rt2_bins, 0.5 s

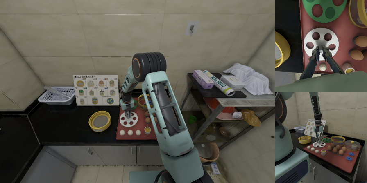R 507 198 58, 0 0 -100, 32 -95 0, 12. Base. Camera 5 133 763, 75 -2 -66, -2 -100 0

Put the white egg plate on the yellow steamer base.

0 121 188 172 128 128 128 255 128 128 128
